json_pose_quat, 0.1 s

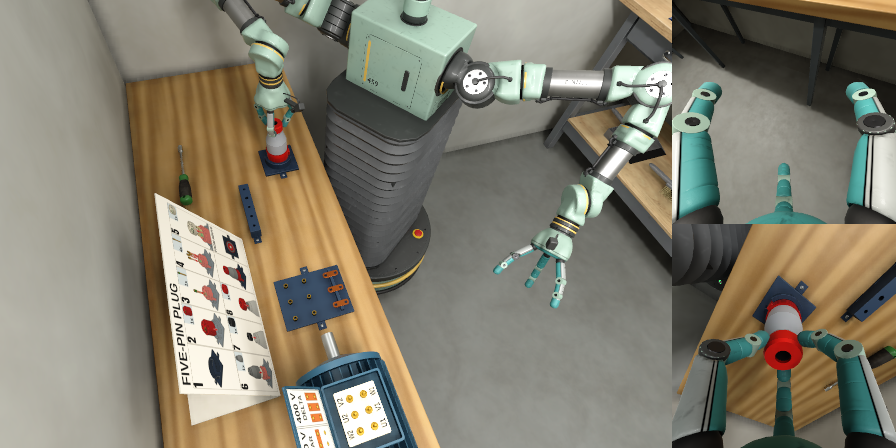R 334 -206 150, 0 -1 -100, 88 -47 0, 38, tips 0 -27 146, 23 13 146, -25 14 147. L 296 575 68, 76 3 -65, 24 -94 24, 142, tips 0 82 147, 71 -41 147, -71 -41 147. Base. Camera 965 411 992, -47 -28 -84, -59 80 6
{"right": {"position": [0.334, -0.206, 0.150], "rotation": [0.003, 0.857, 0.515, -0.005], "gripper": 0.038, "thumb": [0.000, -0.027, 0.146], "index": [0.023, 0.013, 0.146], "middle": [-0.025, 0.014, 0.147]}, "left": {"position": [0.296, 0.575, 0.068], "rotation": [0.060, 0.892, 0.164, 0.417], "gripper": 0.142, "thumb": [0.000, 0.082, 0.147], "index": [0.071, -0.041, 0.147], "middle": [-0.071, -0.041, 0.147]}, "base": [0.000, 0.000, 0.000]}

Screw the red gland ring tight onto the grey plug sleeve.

{"right": {"position": [0.335, -0.206, 0.150], "rotation": [0.004, 0.737, 0.676, -0.005], "gripper": 0.041, "thumb": [0.000, -0.029, 0.146], "index": [0.025, 0.014, 0.146], "middle": [-0.026, 0.015, 0.147]}}
